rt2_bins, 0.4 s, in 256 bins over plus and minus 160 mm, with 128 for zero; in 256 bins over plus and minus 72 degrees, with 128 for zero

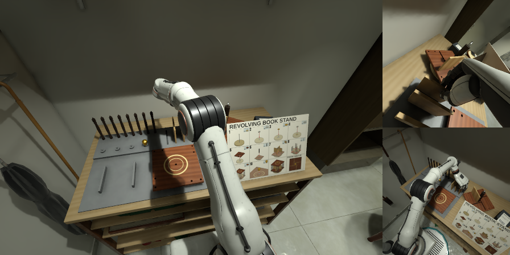R 728 2 938, -1 -2 -100, 0 -100 2, 1, tips 22 54 177, 34 77 178, 10 76 178, -14 57 87, -30 57 78. Base. Camera 24 141 1568, 72 -14 -67, -19 -98 0

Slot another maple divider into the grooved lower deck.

0 128 128 151 128 128 127 255 128 128 128 128 128 128 128 128 128 129 129 123 127 129 125 128 128 128
